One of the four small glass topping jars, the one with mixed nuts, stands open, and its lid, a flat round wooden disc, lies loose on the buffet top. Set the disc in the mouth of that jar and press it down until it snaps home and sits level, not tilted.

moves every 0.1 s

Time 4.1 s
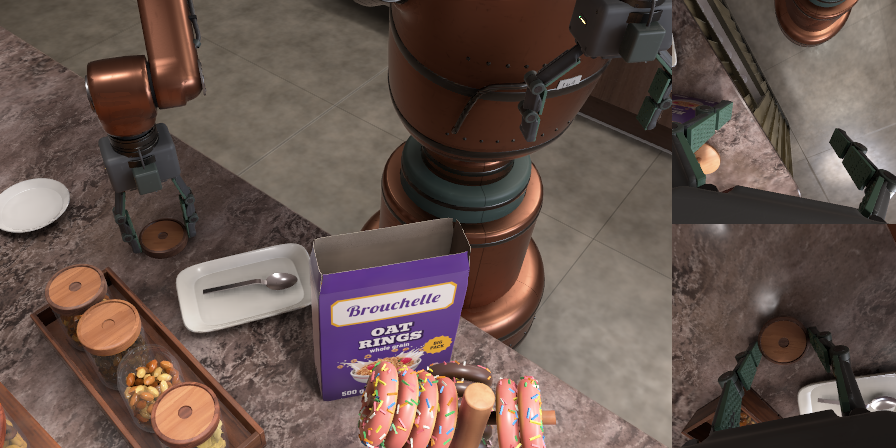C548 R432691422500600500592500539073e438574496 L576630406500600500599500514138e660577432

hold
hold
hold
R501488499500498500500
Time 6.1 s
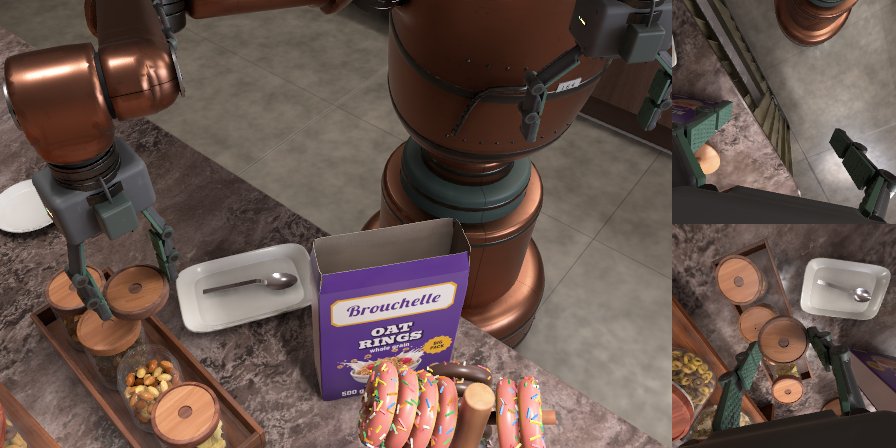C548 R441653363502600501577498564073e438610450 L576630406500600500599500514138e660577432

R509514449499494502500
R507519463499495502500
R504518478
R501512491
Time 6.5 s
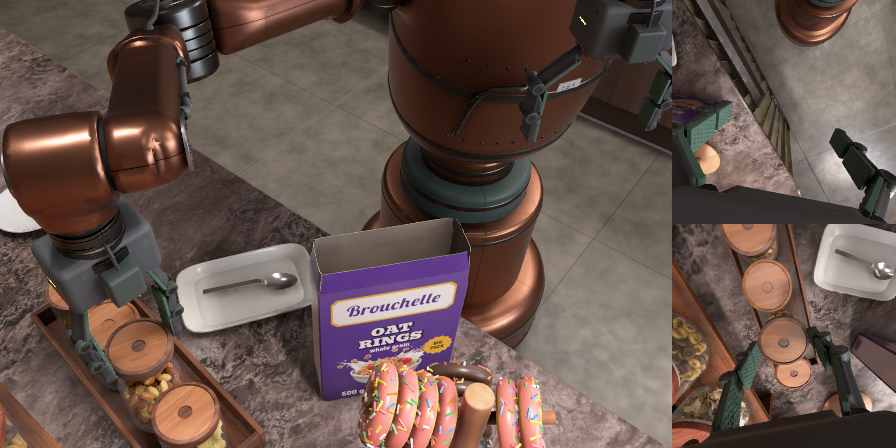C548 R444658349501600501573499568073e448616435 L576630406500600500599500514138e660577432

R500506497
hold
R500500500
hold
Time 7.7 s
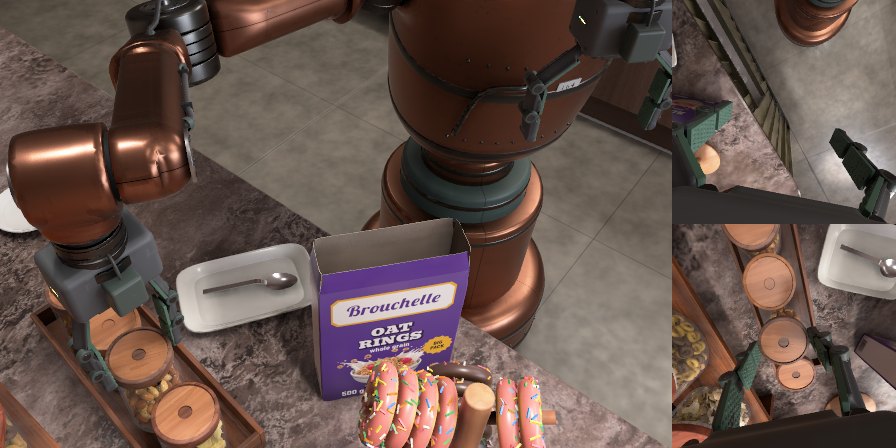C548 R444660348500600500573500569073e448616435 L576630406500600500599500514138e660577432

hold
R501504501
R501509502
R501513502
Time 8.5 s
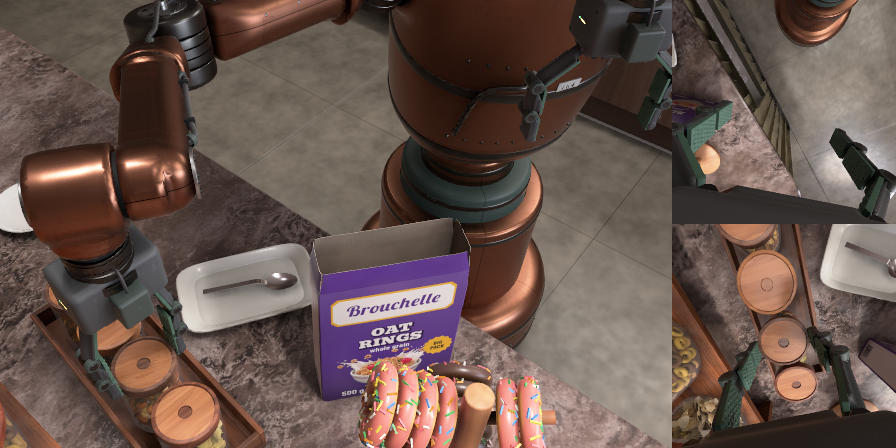C548 R444666349500600500572500569073e447619437 L576630406500600500599500514138e660577432

hold
hold
hold
hold
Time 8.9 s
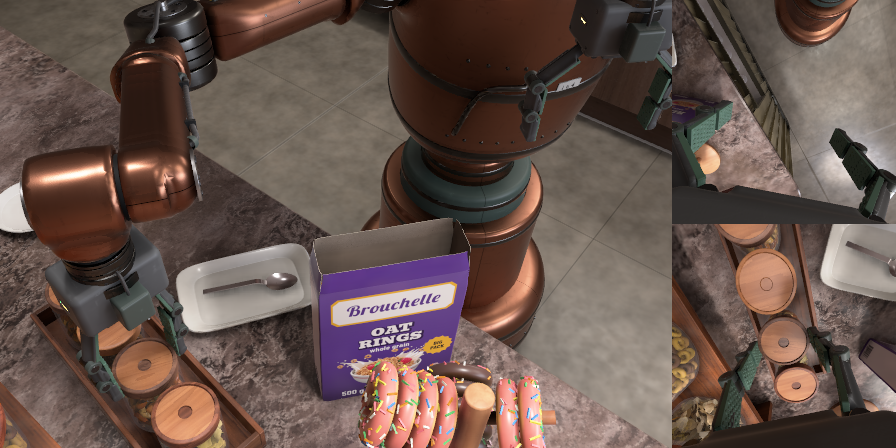C548 R444666349500600500572500569073e446619437 L576630406500600500599500514138e660577432

hold
R500501500500500500513
hold
hold
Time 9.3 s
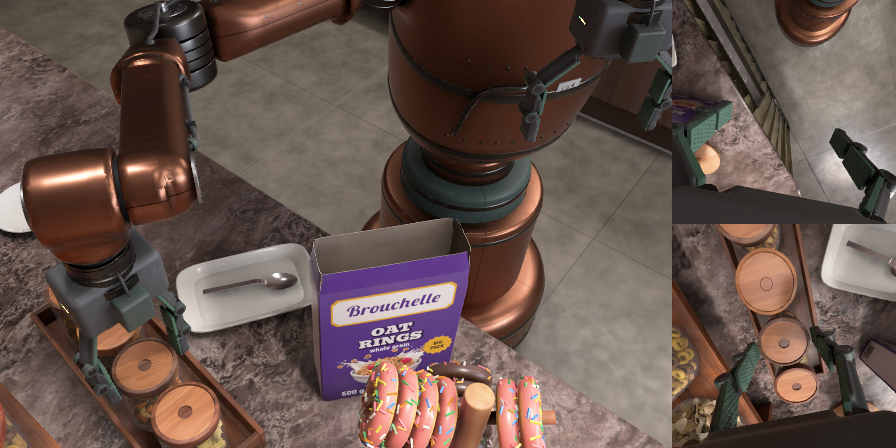C548 R444667349500600500572500569084e447619437 L576630406500600500599500514138e660577432

hold
R501497501
R501490501
R500483501
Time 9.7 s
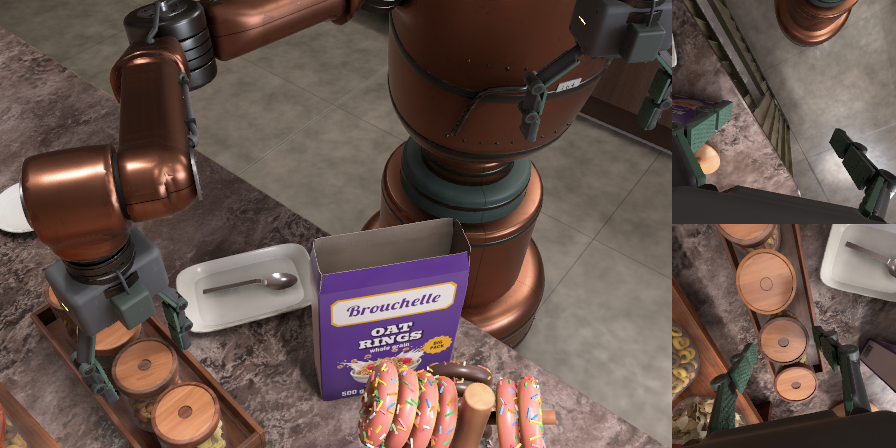C548 R444665349500600500572500569086e447619437 L576630406500600500599500514138e660577432

R500484501
R500490501
hold
hold
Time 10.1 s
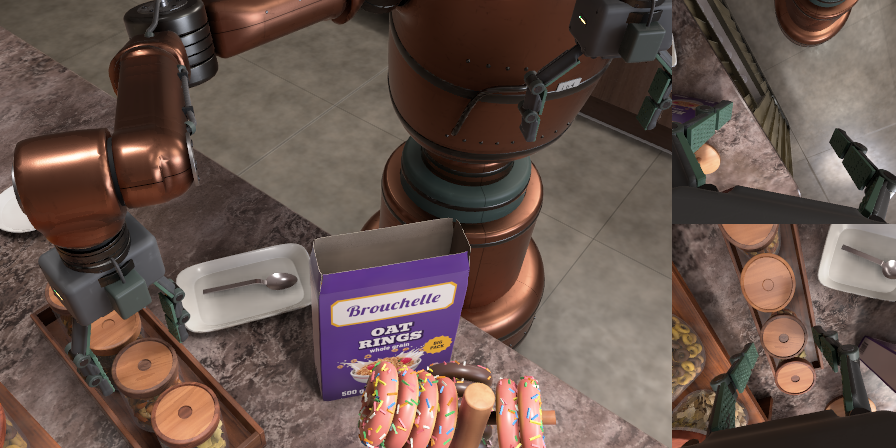C548 R444662349500600500572500569086e447617436 L576630406500600500599500514138e660577432

hold
R500499501500500500464
hold
hold
hold
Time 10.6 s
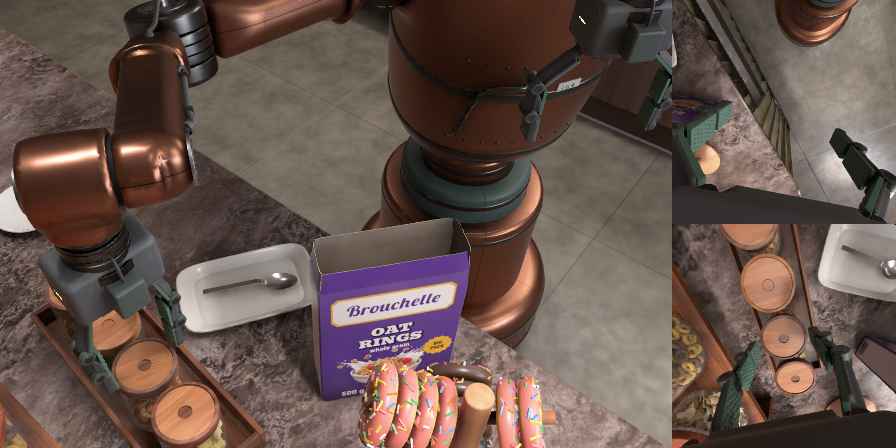C548 R444662349500600500572500569071e447617436 L576630406500600500599500514138e660577432

hold
hold
hold
hold
R501502500
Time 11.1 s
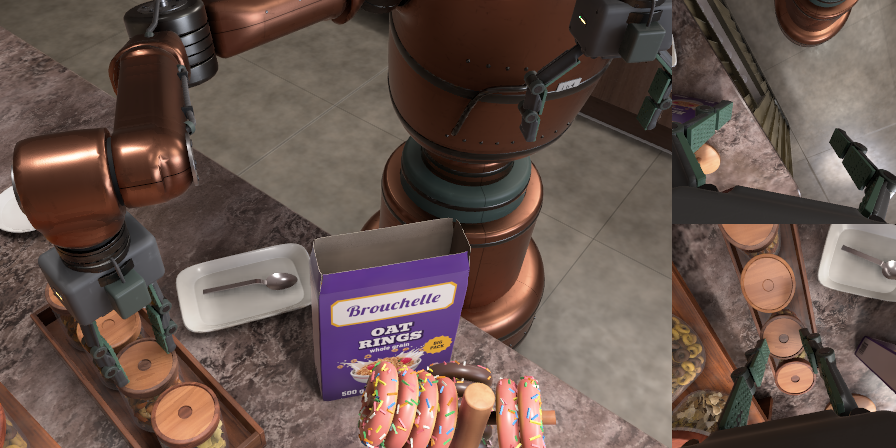C548 R444662349500600500572500569050e447617436 L576630406500600500599500514138e660577432

R501506500
R501511500
R500514500
R500517501
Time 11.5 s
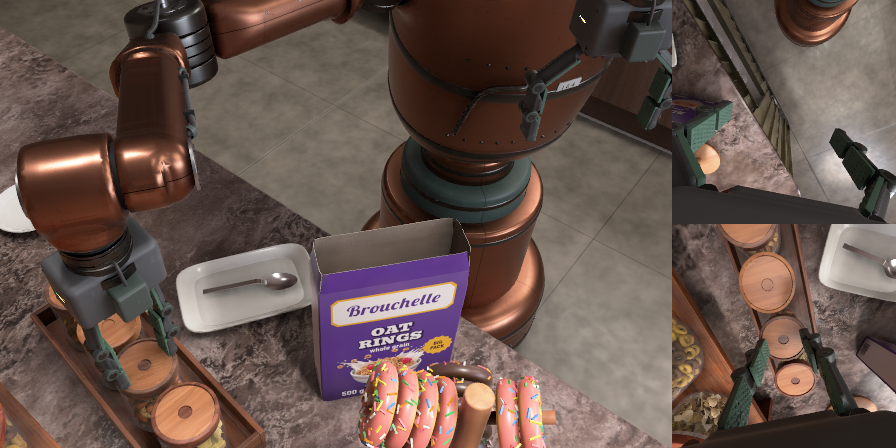C548 R444663349500600500572500569050e447618436 L576630407500600500599500514138e660577432

R500521500
R500524500
hold
hold
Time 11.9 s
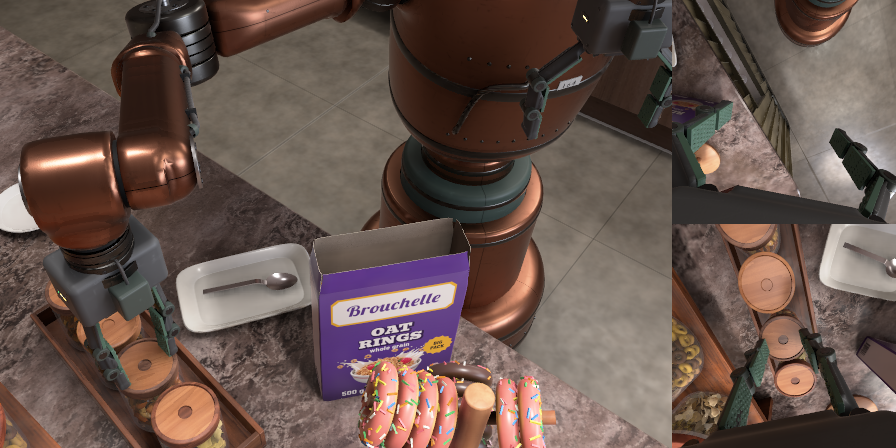C548 R444663349500600499572501569051e446618437 L576630407500600500599500514138e660577432

hold
R499527500
R499530500
R499531500
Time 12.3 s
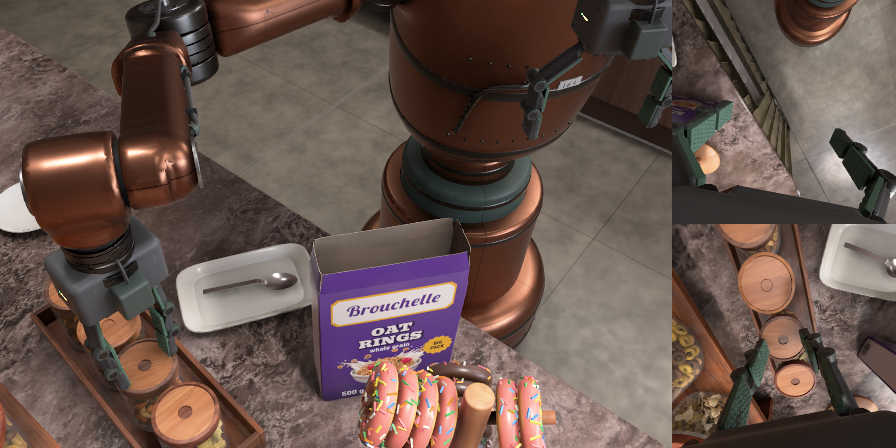C548 R444664349500600498572501569051e446619437 L576630407500600500599500514138e660577432

hold
R500531499
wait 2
R500513499502500499504e500500502
R500496499e503493498
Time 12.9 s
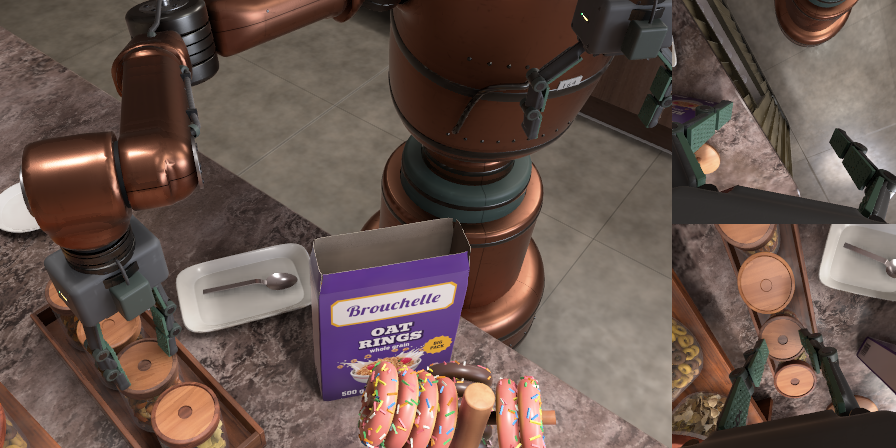C548 R444664349500600499572501569055e446619437 L576630407500600500599500514138e660577432

R500479500
R502462503500500500527
R504448509e501475501
R506448514e498469506
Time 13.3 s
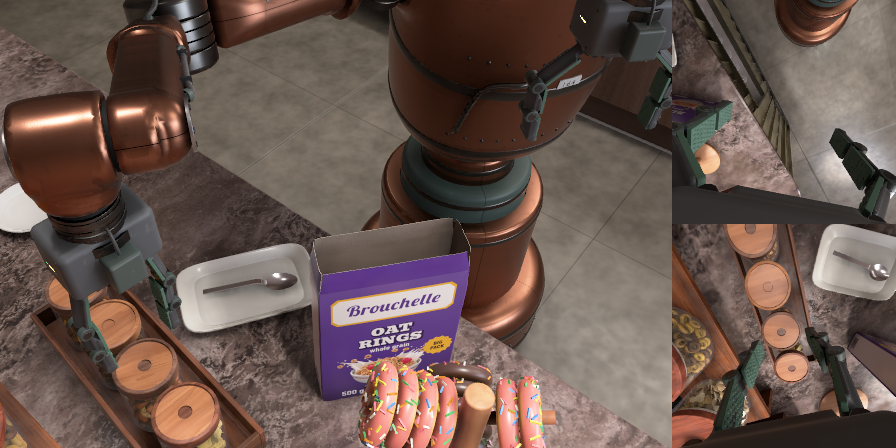C548 R444653350500600500572500569067e448613436 L576630406500600500599500514138e660577433

R507459516e494468513
R508471517
R506484513
R504493507
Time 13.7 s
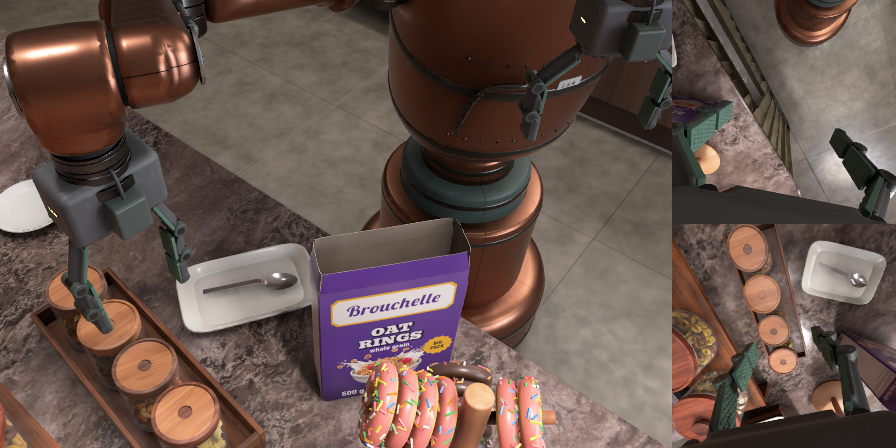C548 R447641356499600499572501569083e445605441 L576630406500600500599500514138e660577432

hold
hold
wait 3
R500501500
R500501499
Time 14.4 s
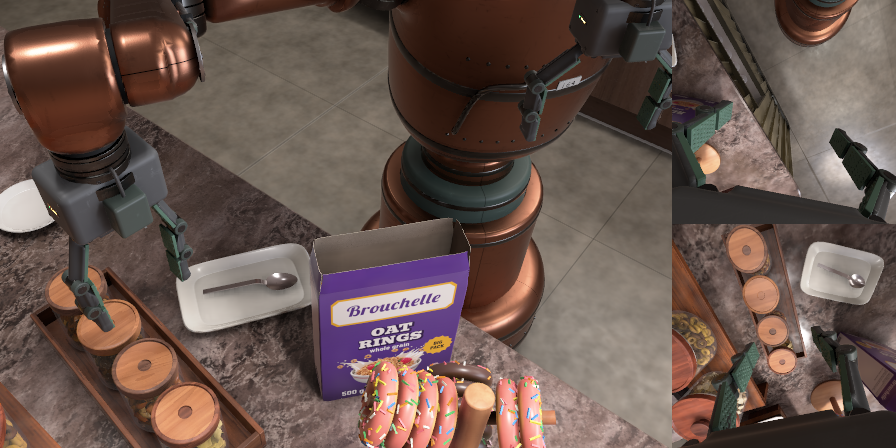C548 R447641356500600500572500569083e445604441 L576630406500600500599500514138e660577432

hold
hold
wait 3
R501500501
hold
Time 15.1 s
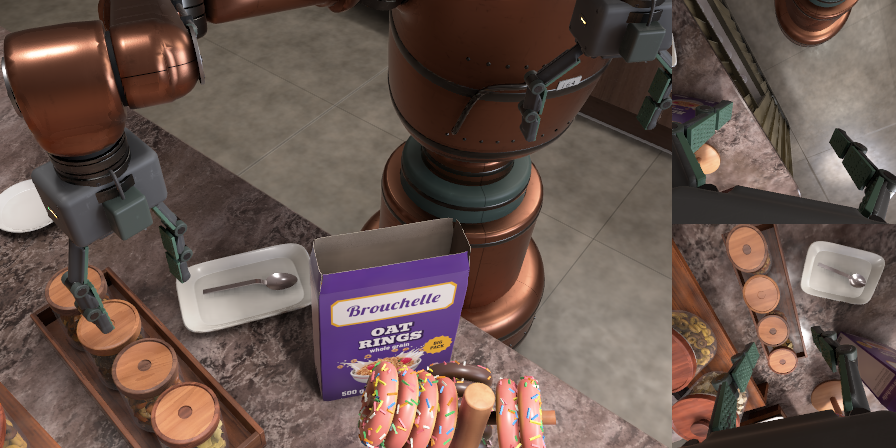C548 R447642355500600500572500569083e445605441 L576630406500600500599500514138e660577432

hold
hold
hold
hold
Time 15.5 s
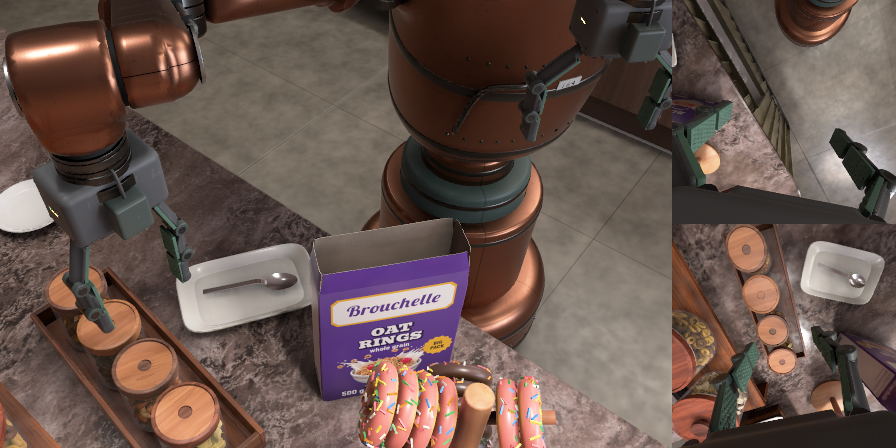C548 R447642356500600500572500569083e445605441 L576630406500600500599500514138e660577432

hold
hold
hold
hold
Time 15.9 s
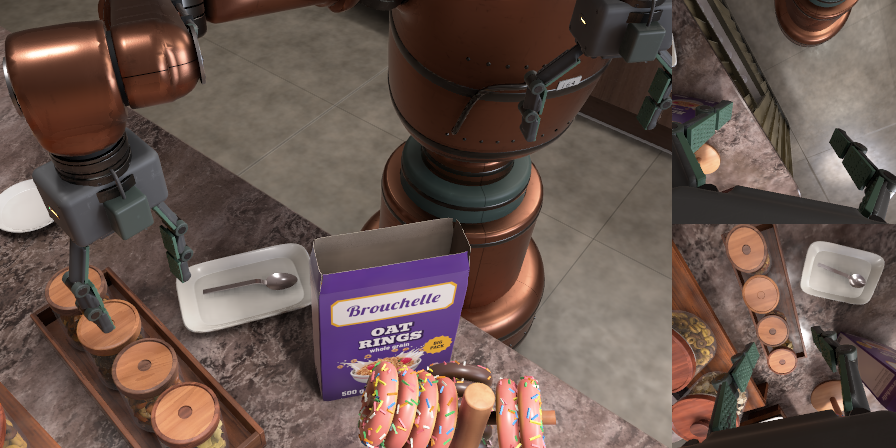C548 R447642356500600500572500569083e445605441 L576630406500600500599500514138e660577432

done
